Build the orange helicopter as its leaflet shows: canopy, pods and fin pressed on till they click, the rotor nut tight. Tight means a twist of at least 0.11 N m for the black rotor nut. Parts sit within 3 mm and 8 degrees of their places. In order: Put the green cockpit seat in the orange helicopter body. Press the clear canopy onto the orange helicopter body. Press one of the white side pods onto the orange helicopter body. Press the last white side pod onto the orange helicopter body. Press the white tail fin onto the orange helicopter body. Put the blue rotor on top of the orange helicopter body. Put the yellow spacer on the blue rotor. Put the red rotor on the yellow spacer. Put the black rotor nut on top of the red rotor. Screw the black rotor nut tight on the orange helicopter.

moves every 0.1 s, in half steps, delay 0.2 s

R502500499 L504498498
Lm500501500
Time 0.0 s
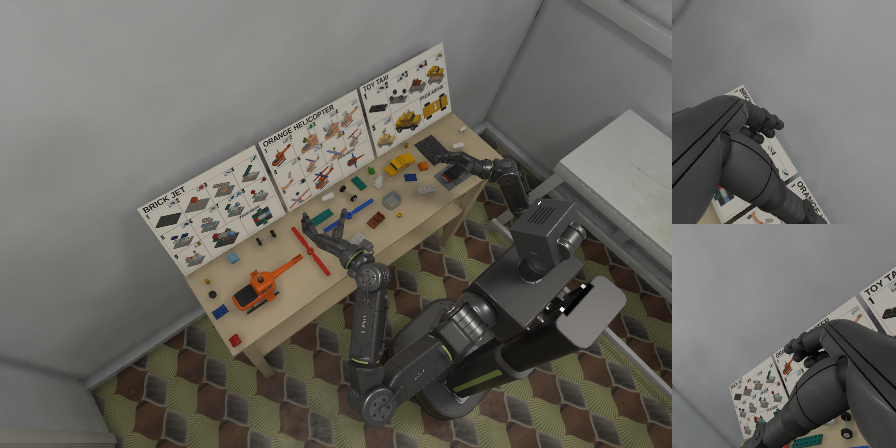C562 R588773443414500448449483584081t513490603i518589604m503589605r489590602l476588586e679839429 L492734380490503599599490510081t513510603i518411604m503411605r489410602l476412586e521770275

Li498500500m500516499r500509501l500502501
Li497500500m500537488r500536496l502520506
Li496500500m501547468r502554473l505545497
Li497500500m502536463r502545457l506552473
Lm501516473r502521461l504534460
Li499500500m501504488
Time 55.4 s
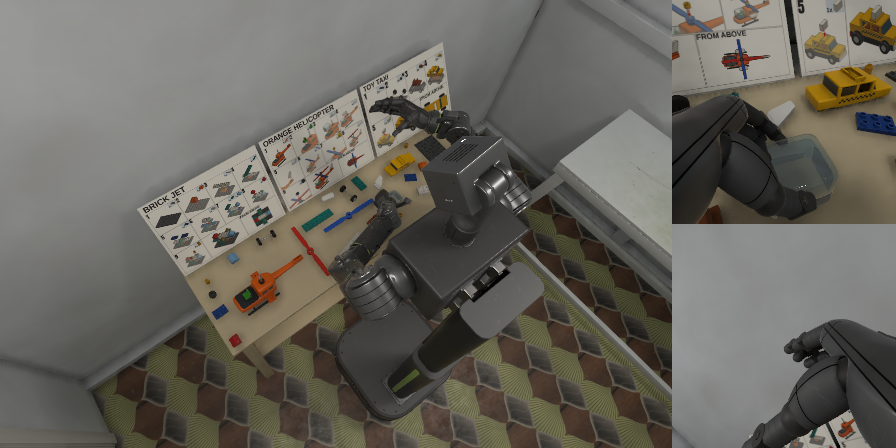C562 R533719445411500455455483588081t513490603i518589604m503589605r489590602l476588586e622785426 L555845459550577539561500421033t513493605i513431605m505463560r492466553l482467548e510787363

L498476496e477490508
L498450496499500498500t500483498m500500497r500500498l500500498e459484513
L496422495497498495500e451484508
L494404492493494490500e452488501
L485382487486488480500m500500498r500499498l500499498e448488498
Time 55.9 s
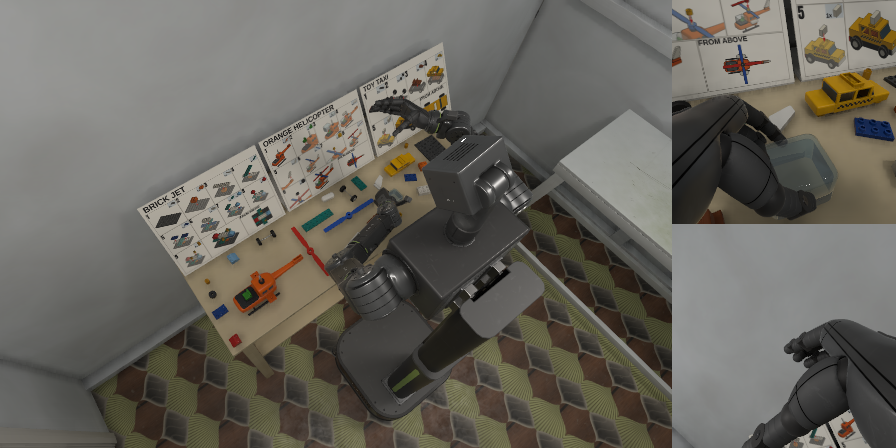C562 R533719446411500455455483588081t513490603i518589604m503589605r489590602l476588586e622785426 L555841459551577539561500421033t513493605i513432605m505462556r492466550l482467545e507786363

L478362482480484472500e444484498
L463352469477482466500e437482492
L446356457479482466500e427482481
L421382436485486469500m500500499r500499499l500499499e412486453
L398414420492490475500e400490424
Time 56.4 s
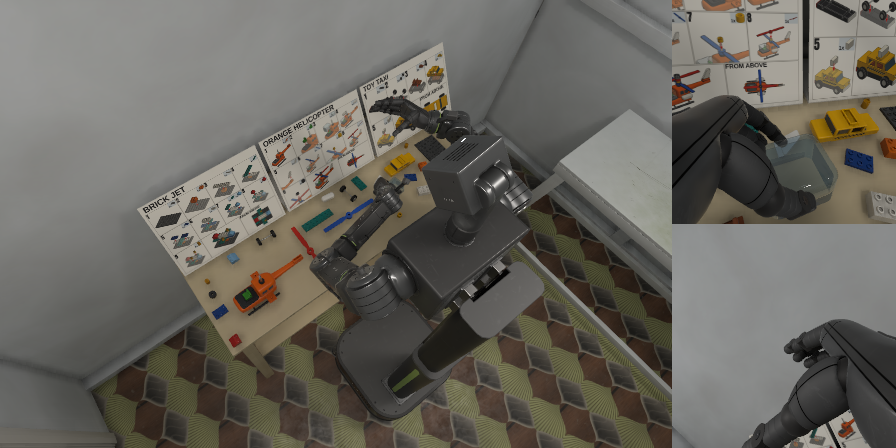C562 R533719445411500454455483588081t513490603i518589604m503589605r489590602l476588586e622785426 L551817456558573537567482428033t513493604i513432605m505462554r492466548l482466543e497783363

L380450406500496482500e392488394
L370474398507500488500e391482372
L364490396511502490500e392470356
L364498394512504492500e398456351
L364500394512504492500e406440348
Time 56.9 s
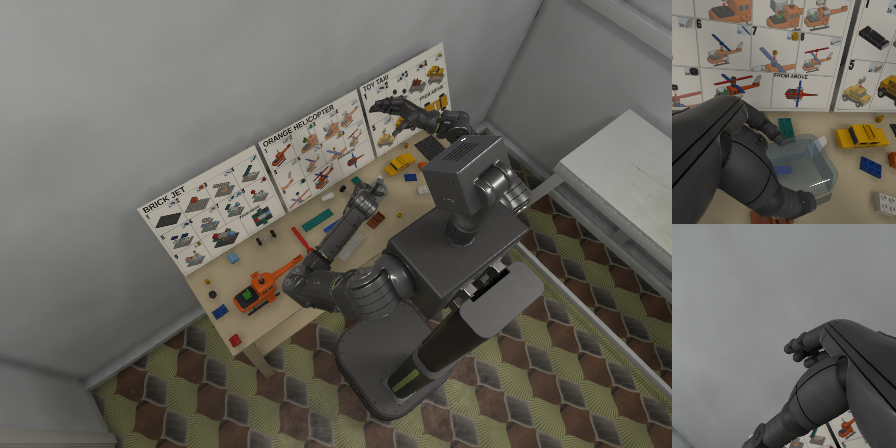C562 R533719445411500454455483588081t513490603i518589604m503589605r489590602l476588586e622785426 L531804441566565538568471433033t513493604i513432605m505462553r492465547l482465542e478781349

L364500394512504492500e416424350
L364500394510504493500e425408356
L363498397508502494500e435396367
L363496397e443384381
L363494399503500496500
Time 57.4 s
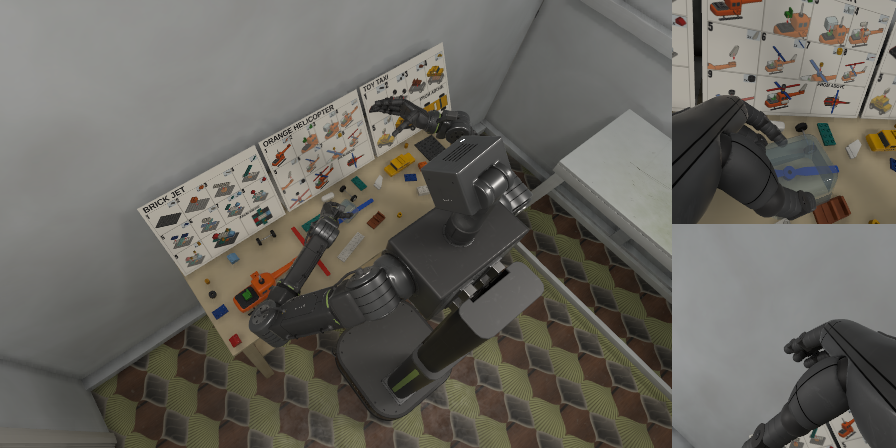C562 R533719445411500454455483588081t513490603i518589604m503589605r489590602l476588586e622785426 L505804421570558541565472429033t512493604i513432605m505462553r492465547l482465542e460770320

L363492399500500496500
L364488400498500496500
L363486403495498498500
L362486406493496499500
L362484406493496499500
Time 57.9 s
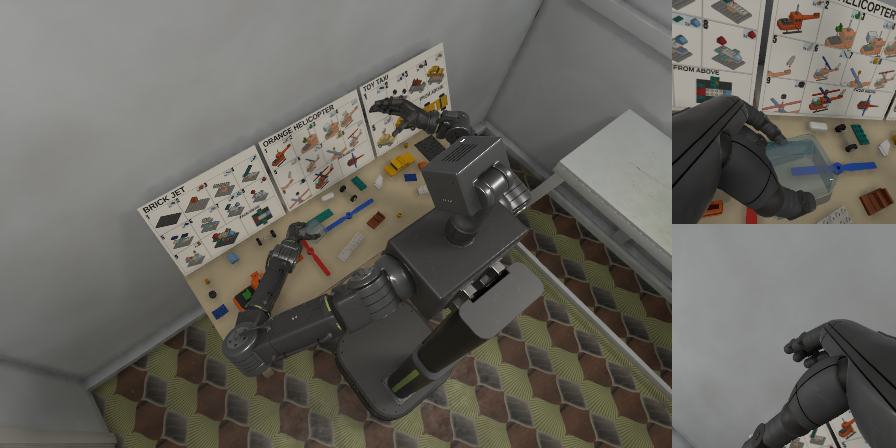C562 R533719445411500455455483588081t513490603i518589604m503589605r489590602l476588586e622785426 L479803402572556541563471428033t512493604i513432605m505462553r492465547l482465542e451747300

L364482405492496497500
L366480404492498497500
L367480406493498499500
L367482406493500499500t502484499r499499500
L369488405494500501500
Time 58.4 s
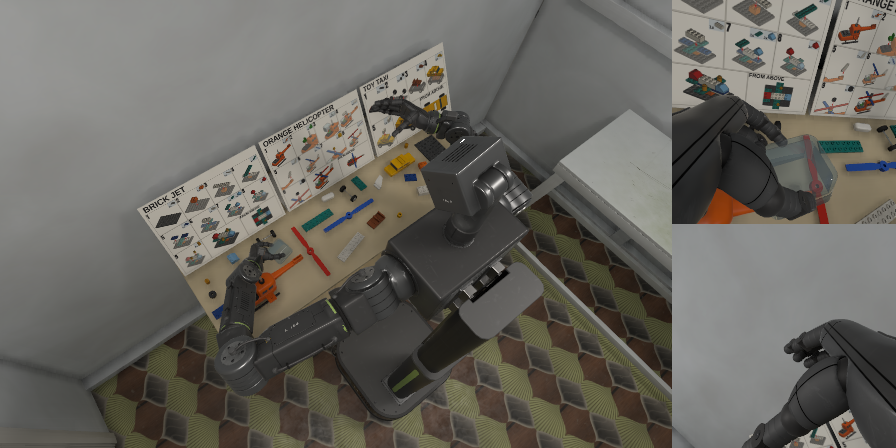C562 R533719445411500454455483588081t513490603i518589604m503589605r489590602l476588586e622785426 L452801383571558539565466432033t512493604i513432605m505462553r492465547l482465542e452731288

L387518410500504509500
L410554418508510521500
L446584437516514530500
L478600457518518533500
L499600474518516533500
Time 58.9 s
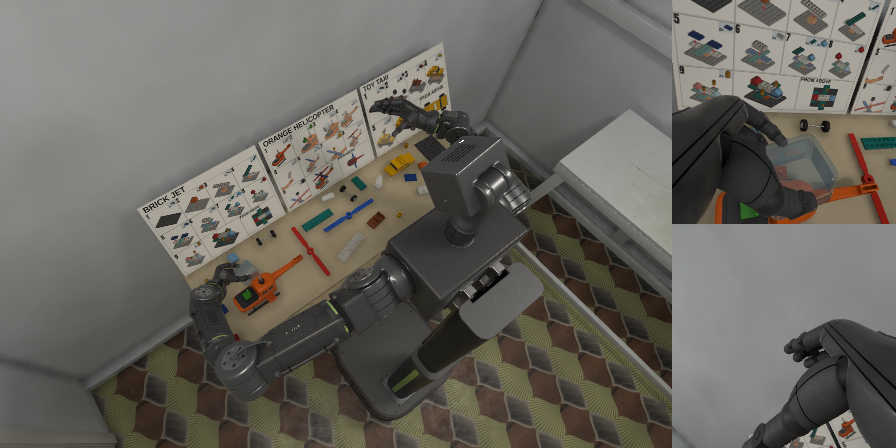C562 R533719445411500455455483588081t513490603i518589604m503589605r489590602l476588586e622785426 L429804366569562537565469430034t513493605i513432605m505462553r491464547l482465542e453728285

L508590485514512524500
L510572489508508516500e517566503
L508546494e512548503
L505524496
hold
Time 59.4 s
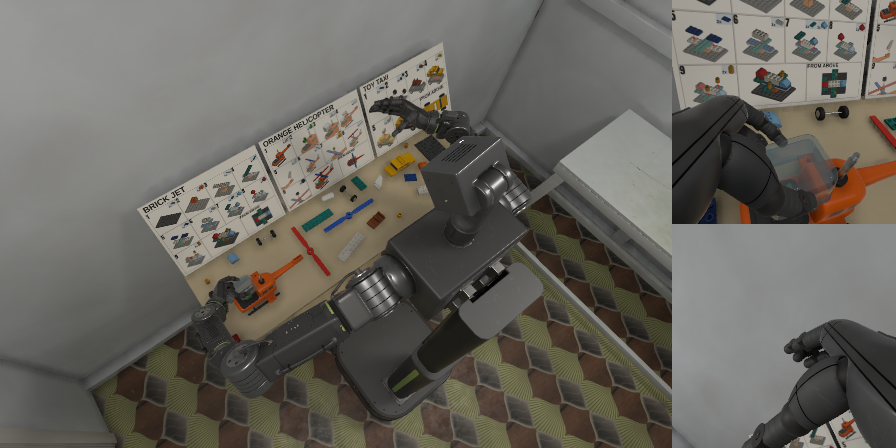C562 R533719445411500455455483588081t513490603i518589604m503589605r489590602l476588586e622785426 L427821362562569538562487422034t513493605i513432605m505462553r491464547l482465542e454740288

L502502499501498502500
hold
hold
hold
hold
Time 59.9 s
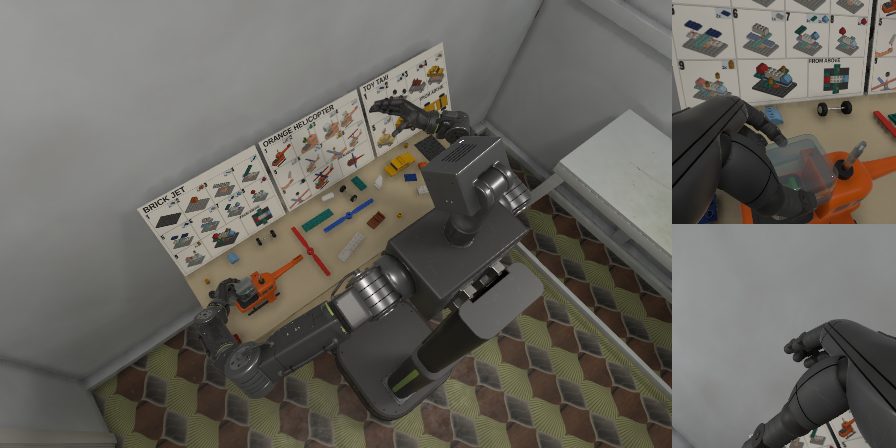C562 R533719445411500455455483588081t513490603i518589604m503589605r489590602l476588586e622785426 L427823362561569538562488423034t513493605i513432605m505462553r491464547l482465542e455743288

L498498496499502503500
L495498494498504505500
L490498494496504506500
L489498492496504506500
L490500494496504506500
L493504494
